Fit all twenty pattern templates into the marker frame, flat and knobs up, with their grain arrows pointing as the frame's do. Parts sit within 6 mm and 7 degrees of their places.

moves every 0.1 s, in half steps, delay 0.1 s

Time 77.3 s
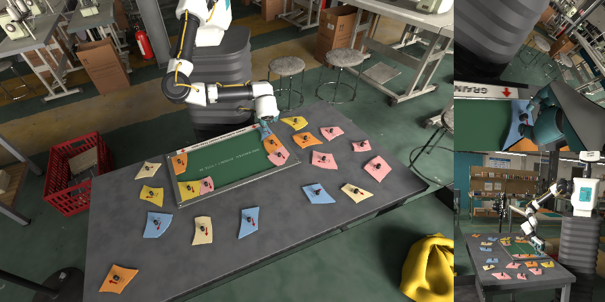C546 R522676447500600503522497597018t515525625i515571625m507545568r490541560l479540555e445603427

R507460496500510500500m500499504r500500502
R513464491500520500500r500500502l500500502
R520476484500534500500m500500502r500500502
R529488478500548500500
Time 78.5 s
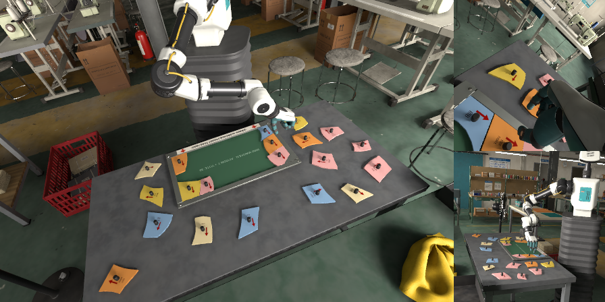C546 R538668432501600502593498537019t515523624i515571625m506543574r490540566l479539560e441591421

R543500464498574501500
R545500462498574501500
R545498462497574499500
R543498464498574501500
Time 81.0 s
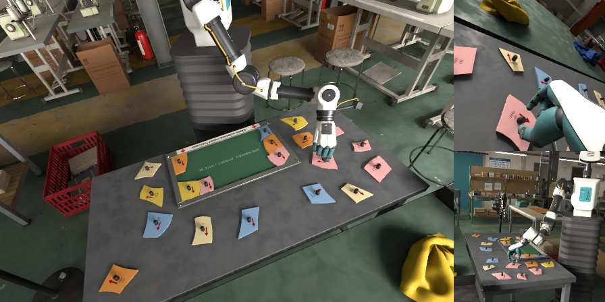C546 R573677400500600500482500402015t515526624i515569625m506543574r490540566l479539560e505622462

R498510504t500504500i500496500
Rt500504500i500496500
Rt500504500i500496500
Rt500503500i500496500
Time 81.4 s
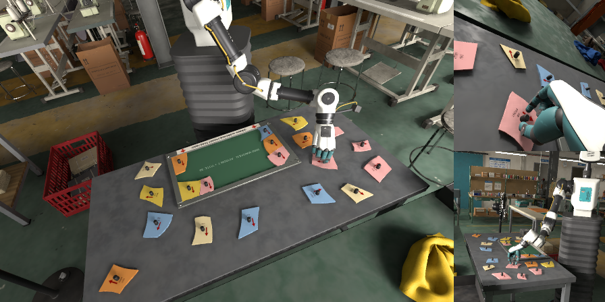C546 R573680400500600500482500402009t515530624i515564625m506543574r490540566l479539560e506622462

Rt500504500i501496500
R499494503t500504500i501495500
R499482503t500504500
R498468501t500501500i500499500
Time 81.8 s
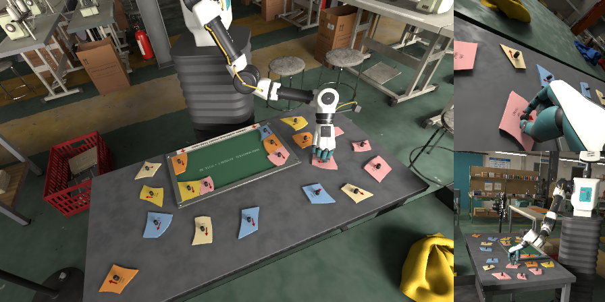C546 R573679400500600500482500402003t515534624i516560626m506544574r490540566l479539560e506622462

R498454501t500505498i500495498m500500499r500500499l500501499
R498446501t500506498i500494498m500500497r500500497l500500497
R499452503t500507498i501493498
R498466501m500500497r500500497l501500497
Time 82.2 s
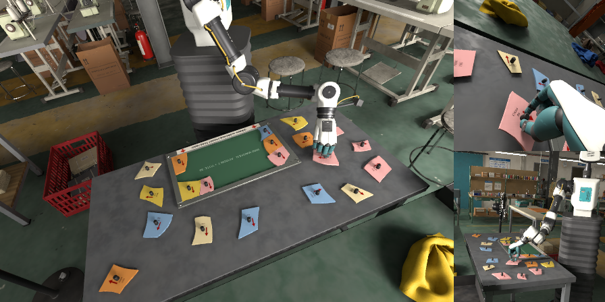C546 R573672400500600500482500402001t515535624i516559625m506544573r490540565l479539559e505622462

R498480501m500500497r500500497l501501497
Rt501507498m500500497
R499496503m500500497r500501497l500501498
hold
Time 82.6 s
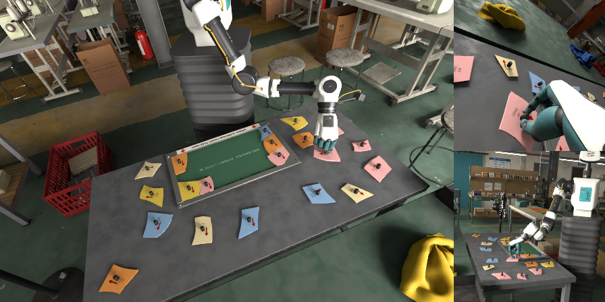C546 R573668400500600500482500402001t515535624i516559625m506544569r490540561l479540555e504622461

Rm500500497l500501499
hold
Rr500501499l500501499 B500500499
B499497491
B496493476
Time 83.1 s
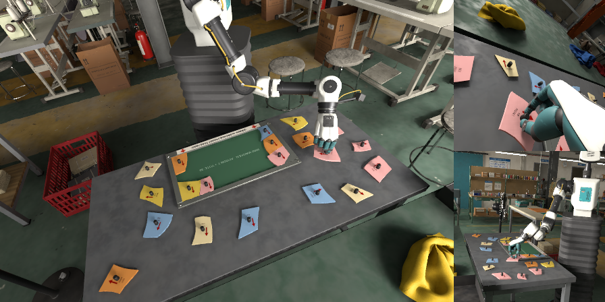C546 R573668400500600500482500402001t515535624i516559625m507544566r490541559l479541553e504622461

B492488459
B490484445
B488482436
B488481432
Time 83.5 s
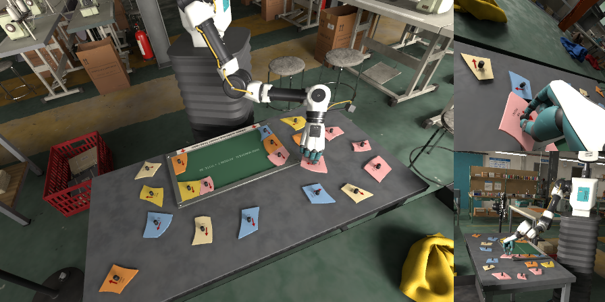C546 R554668387499600500472499404001t515535624i516559625m507544565r490542558l479541553e493622454

B488482434
B490484441
B492487454
B495492471
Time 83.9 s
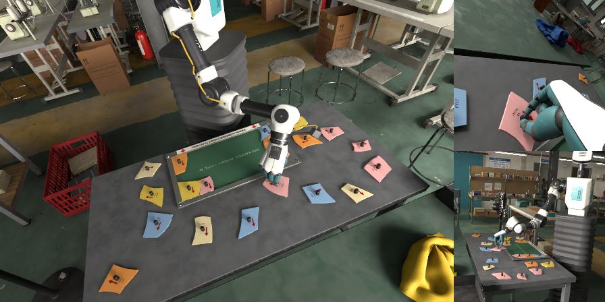C546 R519668368500600500454500411001t515535624i516559625m507544565r490542558l479541553e472622446

B497496486
B499496487
B500491475
B500484458
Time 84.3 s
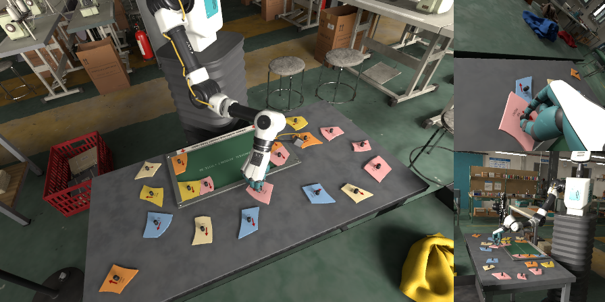C546 R507668364500600500449500414001t515535624i516559625m507544565r490542558l479541553e464622445

B499479444
B498475435
B498475434
B498476436
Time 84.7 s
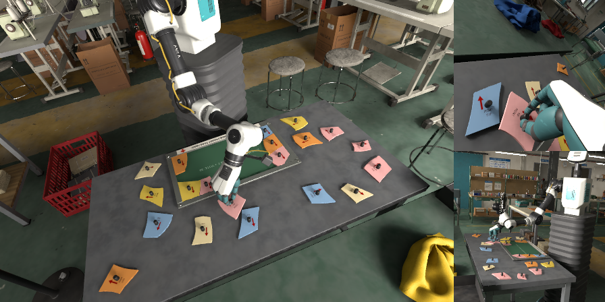C546 R477668352499600500436500423001t515535624i516559625m507544565r490542558l479541553e448622438

B499480444
B499485457
B499491474
hold
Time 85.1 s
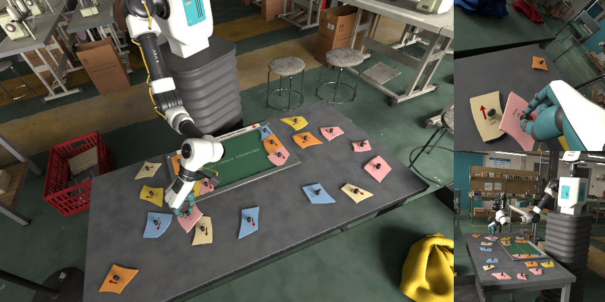C546 R444668345500600500424500435001t515535624i516559625m507544565r490542558l479541553e429622435

hold
hold
hold
hold
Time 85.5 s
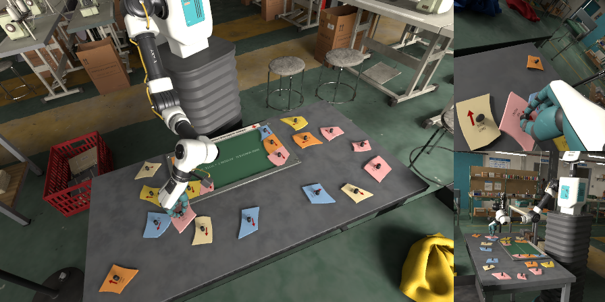C546 R441668345499600500423500436001t515535624i516559625m507544565r490542558l479541553e428622435

hold
hold
hold
hold
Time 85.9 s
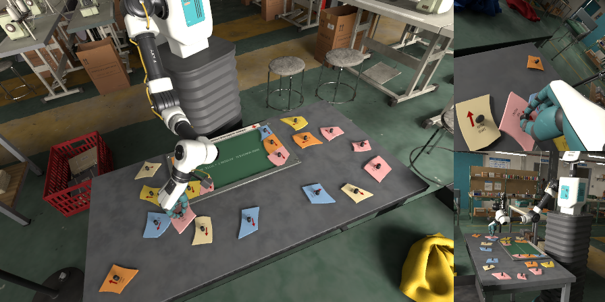C546 R441668345500600500423500436001t515535624i516559625m507544565r490542558l479541553e427622435

R506494508500490500500
R509494513500478500500
R513496523500462500500
R517496529500450500500
